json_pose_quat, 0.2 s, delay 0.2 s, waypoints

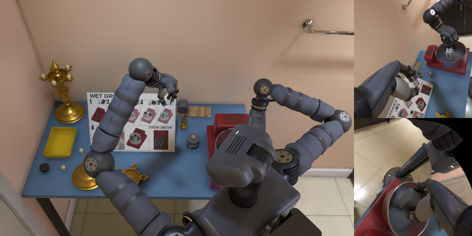R 279 -338 242, 18 -2 -98, -77 62 -15, 52, tips 15 14 124, 21 80 125, 4 81 125, -13 81 122, -27 76 109. L 480 -41 461, 0 0 -100, -24 97 0, 20, tips 15 -30 124, 24 -65 125, 6 -65 125, -10 -41 66, -22 -39 59. Base. Camera -167 419 1254, 52 -41 -75, -59 -81 3
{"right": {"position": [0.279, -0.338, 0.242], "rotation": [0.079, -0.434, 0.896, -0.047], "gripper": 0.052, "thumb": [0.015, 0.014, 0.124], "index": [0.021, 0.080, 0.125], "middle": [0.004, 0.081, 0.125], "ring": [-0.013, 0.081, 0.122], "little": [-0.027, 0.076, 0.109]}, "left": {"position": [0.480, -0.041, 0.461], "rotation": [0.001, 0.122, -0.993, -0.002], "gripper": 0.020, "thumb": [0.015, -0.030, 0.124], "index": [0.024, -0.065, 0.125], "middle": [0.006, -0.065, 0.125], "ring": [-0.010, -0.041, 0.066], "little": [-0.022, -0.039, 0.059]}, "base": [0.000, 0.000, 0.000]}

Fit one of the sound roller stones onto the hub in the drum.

{"right": {"position": [0.268, -0.345, 0.220], "rotation": [0.081, -0.477, 0.874, -0.043], "gripper": 0.037, "thumb": [0.016, 0.060, 0.108], "index": [0.020, 0.054, 0.120], "middle": [0.005, 0.065, 0.121], "ring": [-0.012, 0.074, 0.121]}, "left": {"position": [0.480, -0.042, 0.460], "little": [-0.021, -0.039, 0.058]}}
